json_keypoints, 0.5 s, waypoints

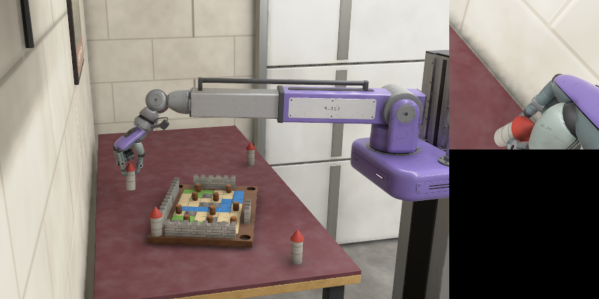R 852 -136 101, -1 3 -100, 97 26 0, 8, tips 15 24 122, 16 63 122, 7 32 75, -8 28 68, -17 30 59. Base. Camera 910 1408 672, -21 -92 -32, -97 23 -1
{"arm": {"points": [853.8, -139.0, 220.7, 838.8, -139.2, 100.8, 866.0, -132.0, 100.7], "thumb": [15.0, 24.4, 122.1], "index": [15.7, 63.4, 122.4], "middle": [6.8, 31.7, 74.7], "ring": [-8.2, 28.3, 68.4], "little": [-16.5, 30.0, 58.9]}, "base": [0.0, 0.0, 0.000]}

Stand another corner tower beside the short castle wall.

{"arm": {"points": [750.6, -181.7, 267.1, 733.3, -167.0, 148.9, 752.8, -162.6, 148.3], "thumb": [17.0, 34.4, 120.1], "index": [16.7, 57.4, 121.4], "middle": [6.8, 32.2, 71.7], "ring": [-8.2, 28.1, 65.2], "little": [-16.3, 30.5, 58.8]}}
